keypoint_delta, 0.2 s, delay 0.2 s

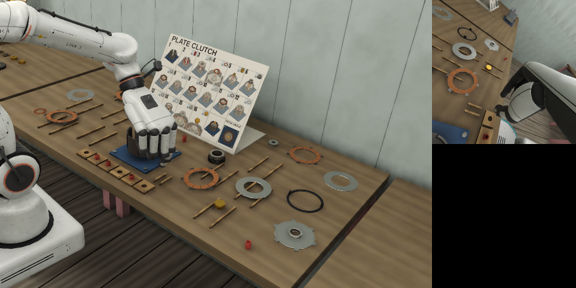R -106 691 1070, 0 100 -1, 70 0 -72, 12, tips 21 42 177, 22 88 178, 9 62 105, -14 57 94, -30 55 85. Base. Camera 802, 4 51 86, 100 -7 0

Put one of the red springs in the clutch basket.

R425544540525500502490500499t500501500i499500499m500500500r499500500l500501499 B500500500
